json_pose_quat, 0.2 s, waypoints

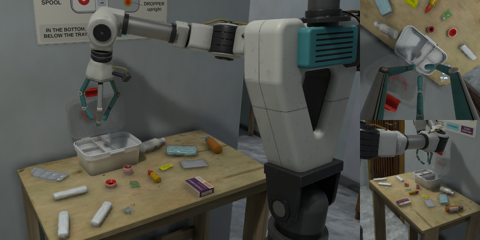R 634 182 158, 25 0 -97, -14 99 -4, 30, tips 0 -21 200, 19 11 200, -19 11 199. Base. Camera -397 578 558, 78 -53 -35, -55 -83 3
{"arm": {"position": [0.634, 0.182, 0.158], "rotation": [0.124, -0.073, 0.989, -0.010], "gripper": 0.030, "thumb": [0.000, -0.021, 0.200], "index": [0.019, 0.011, 0.200], "middle": [-0.019, 0.011, 0.199]}, "base": [0.000, 0.000, 0.000]}

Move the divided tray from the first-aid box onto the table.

{"arm": {"position": [0.630, 0.188, 0.135], "rotation": [0.038, -0.019, 0.999, -0.001], "gripper": 0.031, "thumb": [0.000, -0.021, 0.199], "index": [0.018, 0.010, 0.199], "middle": [-0.020, 0.011, 0.200]}}
